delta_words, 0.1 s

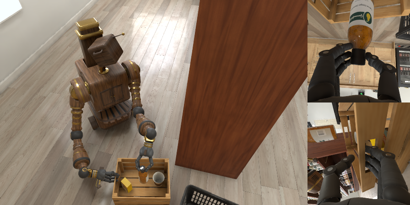R -275 1508 654, 94 33 3, -33 94 0, 18, tips 0 -19 145, 23 17 146, 0 17 147, -23 18 146. L -74 1308 618, -22 62 -75, 96 0 -28, 31, tips 0 24 145, 23 -23 146, 0 -25 146, -23 -19 146. Camera 1715, 0 74 68, 100 0 0

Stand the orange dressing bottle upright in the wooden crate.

R right 1 up 1 tipaway 0 close 9t500505500i500495500m500495500r500496500 L up 2 tipaway 0 close 15t500480493i500509498m500517494r500509497
